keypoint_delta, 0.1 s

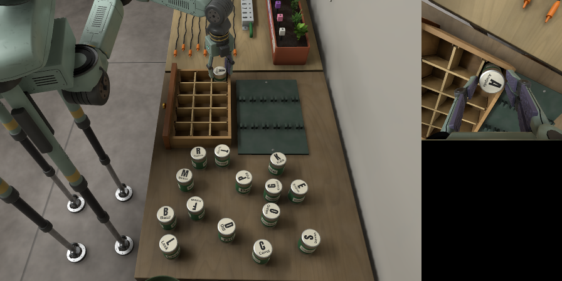R 6 847 912, 0 100 0, 91 0 41, 57. Base. Camera 930, -3 82 58, 100 3 0

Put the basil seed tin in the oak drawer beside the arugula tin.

R498479492499500501500500498 B500500500
